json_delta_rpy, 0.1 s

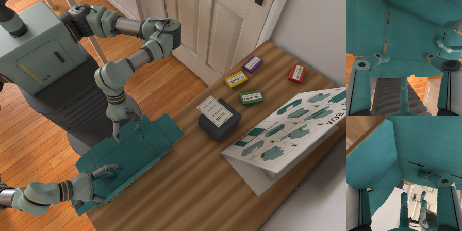R 594 -61 37, 24 76 -61, -93 36 9, 70, tips 0 -45 147, 31 23 145, -39 22 147. L 480 67 56, 30 -29 -91, 58 -70 41, 75, tips 0 52 147, 37 -22 146, -36 -21 146. Base. Camera 854 57 804, -37 23 -90, 65 76 -7

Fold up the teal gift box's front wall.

{"right": {"grip": 0.63, "index": {"index_x": 1.6, "index_y": 0.4, "index_z": 0.1}}, "left": {"position": {"x": -4.8, "y": 1.1, "z": -1.8}, "rotation": {"roll": -1.1, "pitch": -3.3, "yaw": -6.4}, "grip": 0.64}}
